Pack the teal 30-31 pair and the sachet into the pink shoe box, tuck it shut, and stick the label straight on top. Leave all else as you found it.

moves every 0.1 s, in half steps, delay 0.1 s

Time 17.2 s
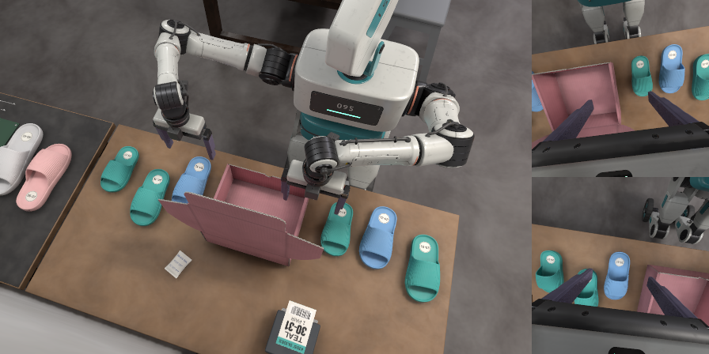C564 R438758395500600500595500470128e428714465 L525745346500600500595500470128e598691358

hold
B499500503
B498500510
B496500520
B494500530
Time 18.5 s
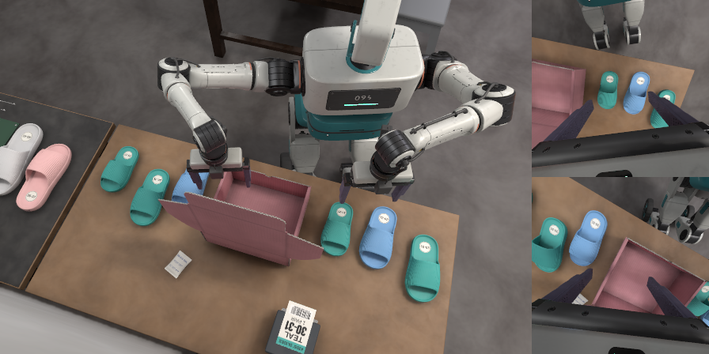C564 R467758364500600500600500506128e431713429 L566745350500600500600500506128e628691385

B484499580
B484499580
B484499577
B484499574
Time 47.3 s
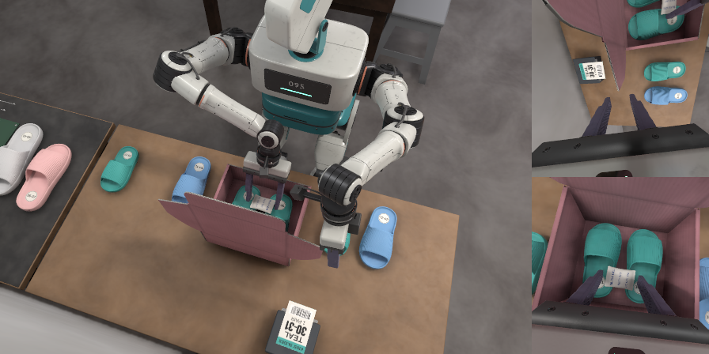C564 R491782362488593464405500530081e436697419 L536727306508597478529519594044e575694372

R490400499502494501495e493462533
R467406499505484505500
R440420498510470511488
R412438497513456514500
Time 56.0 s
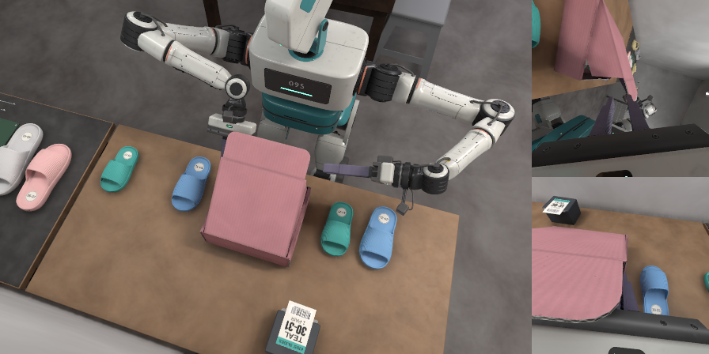C564 R463763375480573435405503532002e411692449 L534735368406522527469413462029e651730401

L457484515523502521500
L443492518512502509500e479480470
L439496521
R500504500502500499520 L443500518500500500471
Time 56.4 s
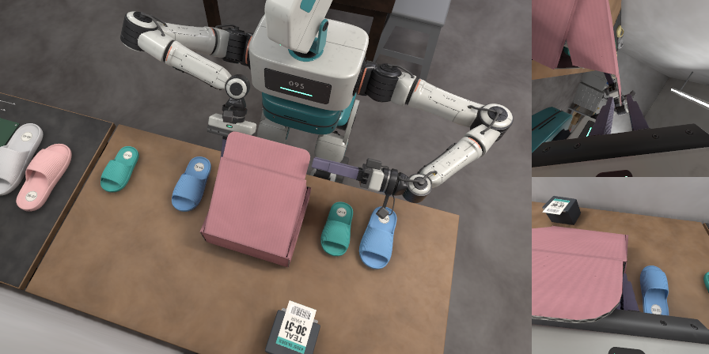C564 R463763375480573435405503532002e411692449 L525731370405500530483418445029e648729396

L463502513
L486502505
hold
hold
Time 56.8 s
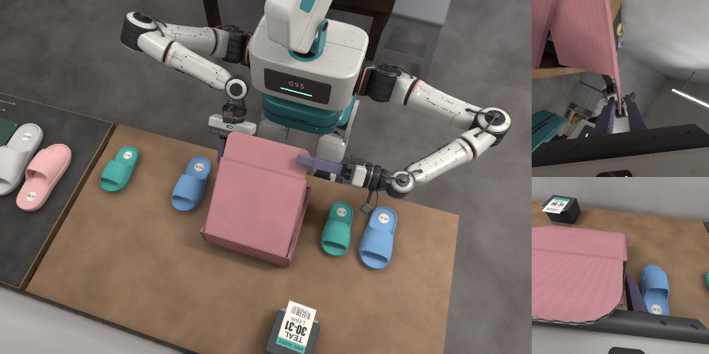C564 R463763375481574436405503532022e411692449 L516731373405500530483418445013e645727392

hold
L500500500
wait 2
R506482524511498499500 L500500500500500500504
R511462551519498497495 L500502500498500501500
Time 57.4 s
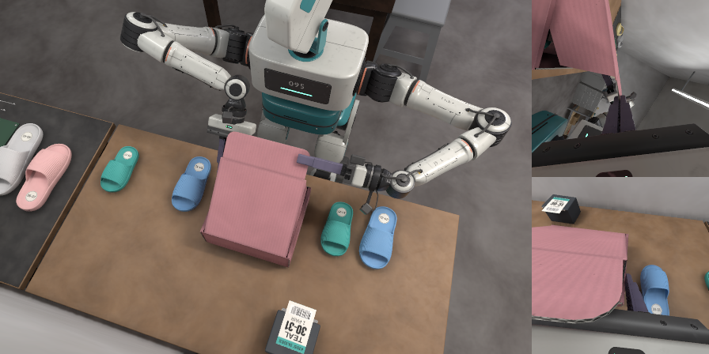C564 R463763375481574436405503532022e411692449 L516731373405500530483418446002e645727392

R503450565520496493500 L503508505484500506500
R486450560520492489495 L504518509464500511500
R462462519512490480500 L505532514443500518500
R445480467505488474495 L505544514425500523500
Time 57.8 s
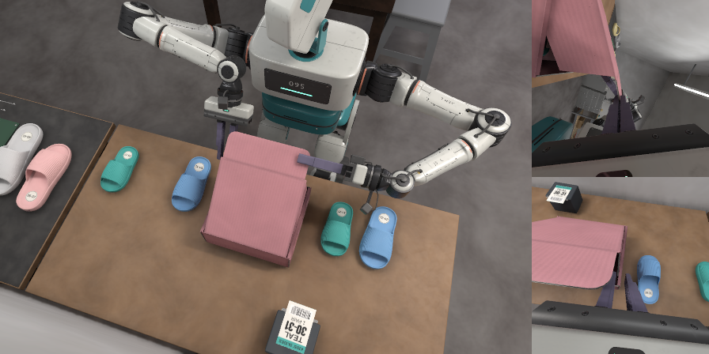C564 R463754387487583446404504529017e407692460 L517733374405500530486411457002e645728393

R446502423503488474500e466558520 L502550509414500527500
R459514400500490475500e485538486 L499552502407498529500e501514498
R467520392500492477500e494530461 L500552494405498530500
R471522391497492479496e499528450 L497548489407500529500
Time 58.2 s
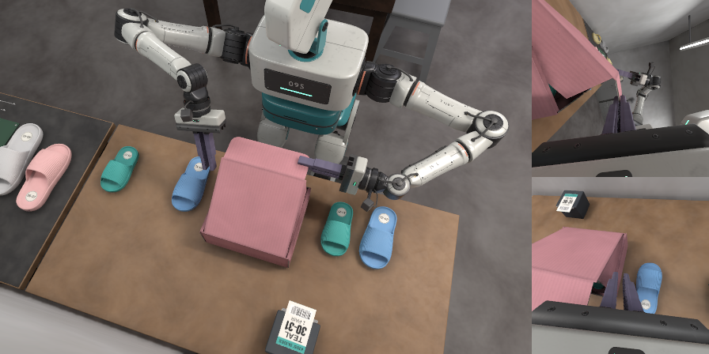C564 R453752373508585449405522521012e399704465 L517743376405500530505401515002e646732393

R480522389497492479500e506524439 L496542482412500528500
R490522390500490477497e515522428 L495536482419500526500
R508524392501490480500 L494526484439500519500
R528526398501492482500 L497514489466500512500
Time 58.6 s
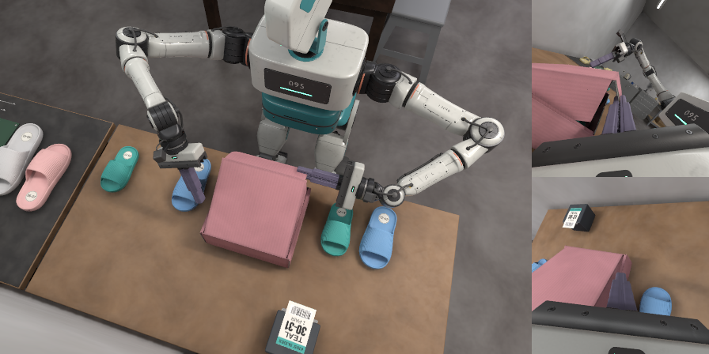C564 R448757350526583451409538515000e400710452 L516752373405500530523433571002e644735390

R551526412500492484500 L503496505509500496500
R568528425502492486500 L507482519550500484500
R579528436503492488500 L508472525570500477500
R583528444505494489500 L506468522575500477500
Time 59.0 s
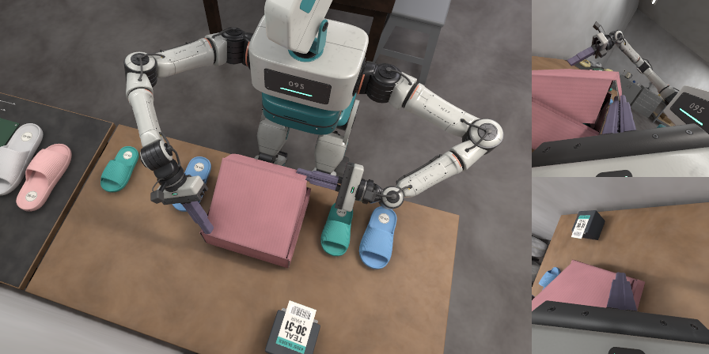C564 R457763331540580455413549510000e409715433 L517752374405500530521430568002e644735391

R574530456504496493500 L506474516563500482500
R560532469502496494500 L504482509543502487500
R542532484 L501490504522502494500
R526530495 L499498502507502498529
